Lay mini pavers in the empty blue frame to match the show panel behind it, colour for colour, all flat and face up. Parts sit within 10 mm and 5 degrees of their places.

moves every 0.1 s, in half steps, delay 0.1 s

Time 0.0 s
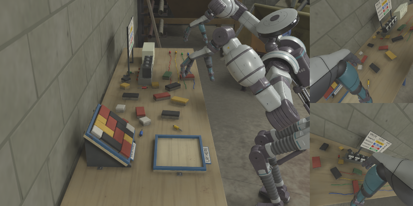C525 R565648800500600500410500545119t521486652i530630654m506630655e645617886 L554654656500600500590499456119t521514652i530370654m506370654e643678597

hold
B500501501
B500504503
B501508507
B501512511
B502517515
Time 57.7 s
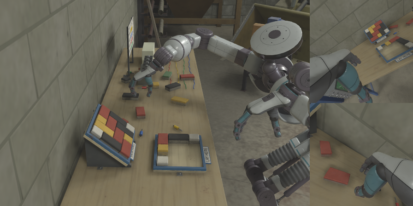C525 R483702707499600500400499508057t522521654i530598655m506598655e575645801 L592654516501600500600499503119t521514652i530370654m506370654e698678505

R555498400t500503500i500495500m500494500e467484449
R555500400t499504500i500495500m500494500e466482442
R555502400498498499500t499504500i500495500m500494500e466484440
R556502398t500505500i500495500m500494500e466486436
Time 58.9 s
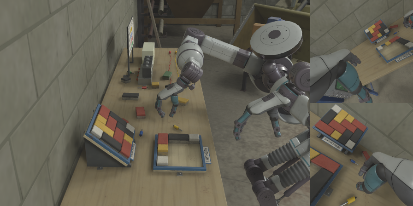C525 R518702645500600500400499505020t522537654i530579655m506575655e555635758 L592654516501600500600499503119t521514652i530370654m506370654e698677505

R555500400t500506500i500494500m500494500e486490403
R554502401500498500500t500506500i500494500m500494500e489494402
R554502401t500506500i500494500m500494500e493494397
R553506405t500506499i500494499m500496499e496500401
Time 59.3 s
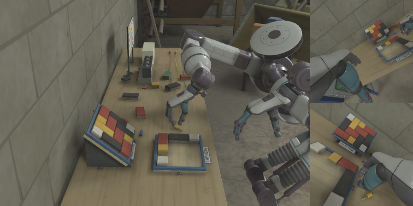C525 R529702624500600500400500504005t522544654i530571655m506568655e552633737 L592654516501600500600499503119t521514652i530370654m506370654e698677505

R547508418500498500500t500503499i500497499e500502413
R539510432t500510497i500493498m500497498e502504429
R527512451t501517494i500490496m501495497e502504449
R519512465t502520492i499487495m501494497e501504466
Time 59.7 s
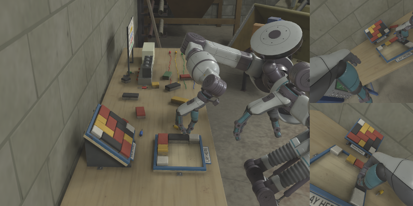C525 R540704605500600501400500503000t522551653i530566654m506563654e552634716 L592654516501600500600499503119t521514652i530370654m506370654e698677505

R510506482t501512496i499492497m500497499e500504485
Rt501503499i500497499m500500501e500502496
Rt500498500i501500500m500502501
hold
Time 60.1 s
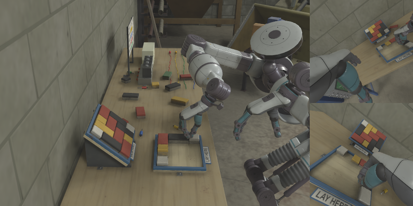C525 R542705602500600501400500503000t521552652i529566654m506562653e552634714 L592654516501600500600499503119t521514652i530370654m506370654e698677505

R499500502t500499500i500501500
R494500510t499486503i500514503m499516504
R485500524t500465505i501540505m499540505
R475500544t500445500i500548502m500552501
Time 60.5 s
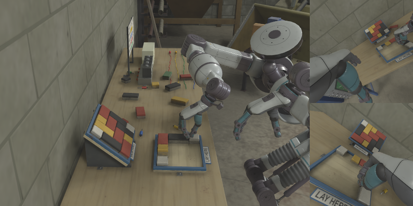C525 R541705603500600501400500503000t521548653i530569655m506566655e552634715 L592654516501600500600499503119t521514652i530370654m506370654e698677505

R469500559t501455498i500543497m501546497e497500559
R457498575t500471496i499524496e498498582
R452498588500502500500t500489498e501500591
R446498597e504504599
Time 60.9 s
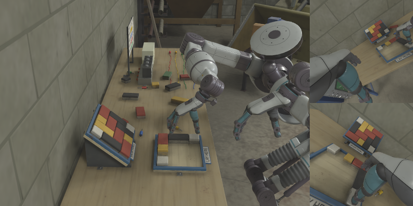C525 R535705614499600500400499503110t521493654i530623656m506623656e552634727 L592654516501600500600499503119t521514652i530370654m506370654e698678505

R446500599e508508601
R443500600500502500500e512508600
R443500600e515510598
R443498600e521506595
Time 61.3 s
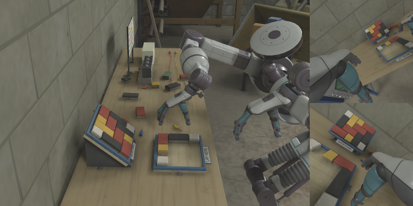C525 R522705637499600500400499504116t521490653i530626655m506626655e554636753 L592654516501600500600499503119t521514652i530370654m506370654e698678505

R445498600501502498500e523510594
R445498600e526512589
R445498600500502500500e529512586
R444500602e531512580
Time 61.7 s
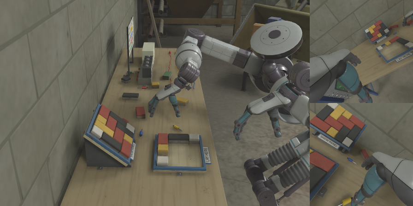C525 R512704655500600500400500505116t521490653i530626655m506626655e558638767 L592654516501600500600499503119t521514652i530370654m506370654e699677505

R442500602
R443498600500502500500
R445498600e534516569
R445498600e535514562
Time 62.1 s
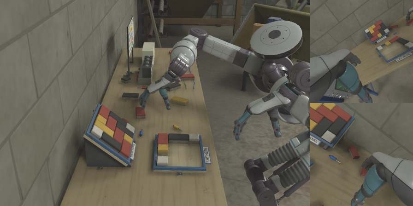C525 R500704676500600500400500506116t521490653i530626655m506626655e564642784 L592654516501600500600499503119t521514652i530370654m506370654e699677505

R445500600e534514558
R443500600500502500500e532516553
R443498600e532512548
R445500600501502503500e531516545
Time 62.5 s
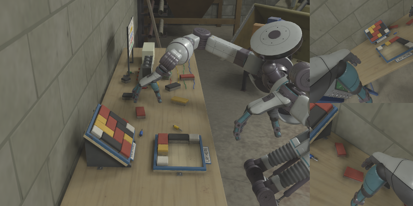C525 R489704696501600500400501506116t521490653i530626655m506626655e571644796 L592654516501600500600500503119t521514652i530370654m506370654e698678505

R445500600501502503500e530518543
R445500600e525516534
R445498600500502500500e525512532
R446504597e520514526
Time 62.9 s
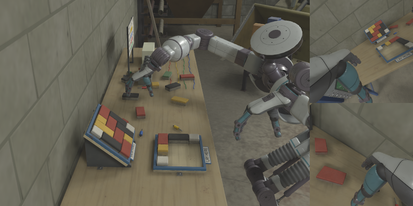C525 R477704717500600500400500508116t521490653i530626655m506626655e577648805 L592654516501600500600499503119t521514652i530370654m506370654e699677505

R448508593499502502500e519512523
R454512583
R462516569
R474518547502502501500
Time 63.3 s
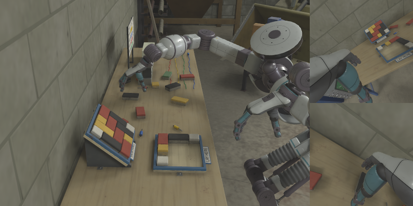C525 R467705736500600499400500509116t521490653i530626654m506626655e581650809 L592654516501600500600499503119t521514652i530370654m506370654e698677505

R482518532
R489510515
hold
hold
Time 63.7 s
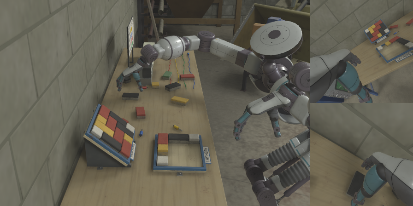C525 R462709744500600500400500509116t521490653i530626655m506626655e581653811 L592654516501600500600499503119t521514652i530370654m506370654e698677505

R502500501
hold
hold
R500516500t500504500i500496500m500498499
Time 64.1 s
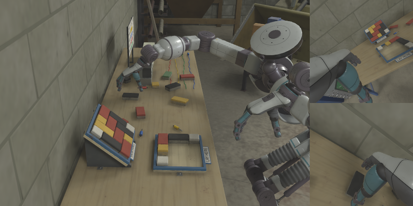C525 R463709744500600500400500509116t521490653i530626655m506626655e582653811 L592654516501600500600499503119t521514652i530370654m506370654e698677505

R500532500t500506500i500494500m500496499
R500544500m500495500
R498538499t500505500i500495500m500494500e501510503
R500526500t500506500i500495500m500494500e498504499
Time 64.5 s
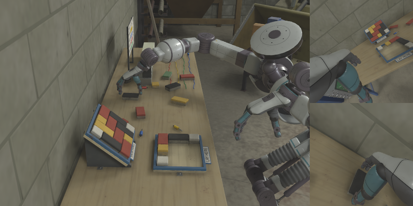C525 R462716744500600500400500509103t521497653i530619655m506620654e581656811 L592654516501600500600499503119t521514652i530370654m506370654e698677505

R501512498t500506500i500495500m500495500e500502500
R501504498t500502500i500495500m500495500e500500500
R500502500t500499500i500499500m499495500
Rt501509501i500495501m500498500
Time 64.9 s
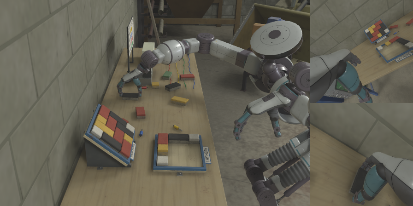C525 R462717744500600500400500509096t521499653i530615654m506615654e581656811 L592654516501600500600499503119t521514652i530370654m506370654e698677505

Rt501519501i500491501m500497500
Rt501527500i500486501m500495500
Rt500524500m500493500
Rt500524500i499485500m500492500
hold
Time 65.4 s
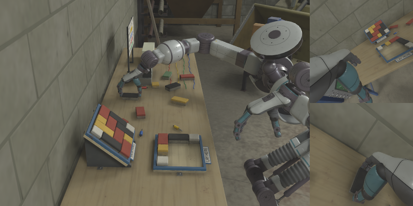C525 R462718744500600500400500509093t521502653i530614655m506615654e581656811 L592654516501600500600499503119t521514652i530370654m506370654e698678505

R500498500
R500488500
R500472500
R501448498
R506430492
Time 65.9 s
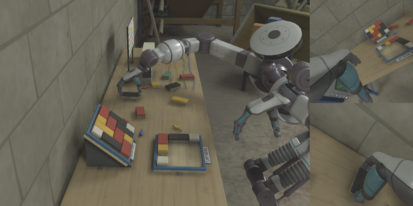C525 R462715744500600500400500509093t521502653i530614654m506615654e581656811 L592654516501600500600499503119t521514652i530370654m506370654e698678505

R519426465e502470494
R536440435500498500500e496466488
R548464412e490474483
R554482403e485478479
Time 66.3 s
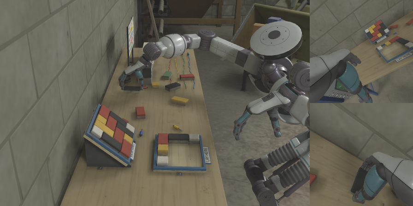C525 R467702735500600500400500509093t521502653i530614654m506615654e581650810 L592654516501600500600499503119t521514652i530370654m506370654e698678505

R555494400e480484474
R557496400500498500500e479484472
R558498398e475482466
R556496398e473478461
